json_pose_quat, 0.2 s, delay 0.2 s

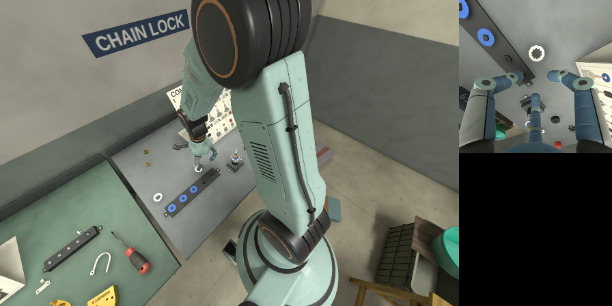R 373 -33 81, -2 0 -100, 46 -89 0, 46, tips 0 -31 146, 27 15 146, -26 15 147. Base. Camera 23 159 672, 41 -41 -82, -71 -71 0
{"arm": {"position": [0.373, -0.033, 0.081], "rotation": [0.000, -0.971, -0.238, 0.008], "gripper": 0.046, "thumb": [0.000, -0.031, 0.146], "index": [0.027, 0.015, 0.146], "middle": [-0.026, 0.015, 0.147]}, "base": [0.000, 0.000, 0.000]}

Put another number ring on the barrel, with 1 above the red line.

{"arm": {"position": [0.389, -0.003, 0.042], "rotation": [0.001, -0.973, -0.230, 0.002], "gripper": 0.045, "middle": [-0.026, 0.016, 0.147]}}
